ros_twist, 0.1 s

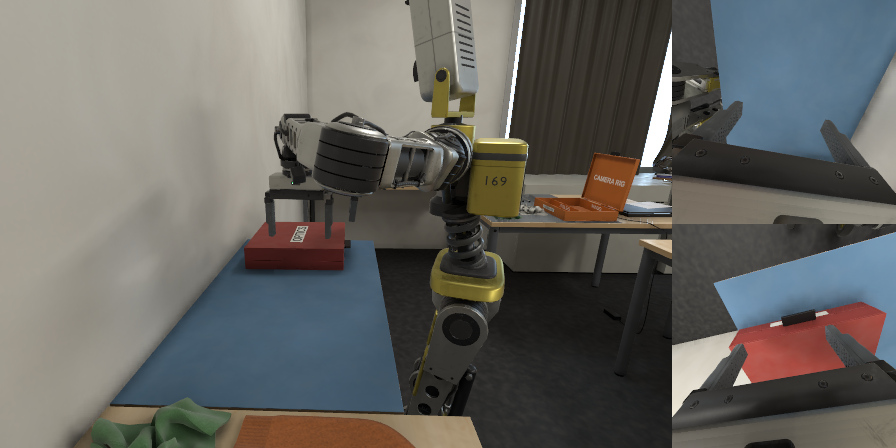R 370 -218 139, 10 5 -99, -33 94 1, 110. L 309 293 231, 0 0 -100, 97 25 0, 110. Base. Camera -39 959 466, 36 -89 -28, -93 -37 0

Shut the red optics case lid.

right_twist: {linear: {x: 0.018, y: -0.039, z: 0.085}, angular: {x: -0.05, y: 0.29, z: 0.00}}
right_gripper: {position: 0.110}
left_twist: {linear: {x: 0.000, y: 0.000, z: 0.000}, angular: {x: 0.00, y: 0.00, z: 0.00}}
left_gripper: {position: 0.110}
cmd_vel: {linear: {x: 0.000, y: 0.000}, angular: {z: 0.00}}
